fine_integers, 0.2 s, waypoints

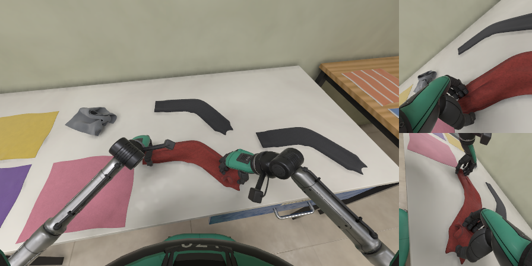R 337 -111 819, -1 0 -100, 63 77 -1, 45, tips 15 16 124, 22 76 126, 4 77 125, -12 78 121, -27 80 109. L 414 185 818, 0 0 -100, -97 -25 0, 45, tips 15 -16 124, 21 -77 126, 4 -77 125, -13 -78 121, -28 -80 109. Base. Head 0 49. Camera 104 0 1359, 61 0 -79, 0 -100 0
33679,-11110,81877,-10570,-29506,74,4525,1530,1634,12445,2169,7599,12560,429,7718,12527,-1215,7823,12148,-2733,7956,10897,41355,18516,81827,24807,-19215,-4,4535,1504,-1640,12424,2090,-7665,12568,412,-7686,12543,-1269,-7806,12120,-2758,-7965,10936,0,0,0,10,8500

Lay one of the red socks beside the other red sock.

33685,-11119,81948,-10571,-29498,104,4420,1527,1641,12444,2160,7695,12559,426,7696,12512,-1249,7763,12165,-2781,7920,10959,41360,18510,81907,24802,-19198,-25,4569,1493,-1603,12433,2069,-7675,12515,431,-7718,12550,-1265,-7813,12117,-2759,-7970,10933,-3,38,-1,72,8476
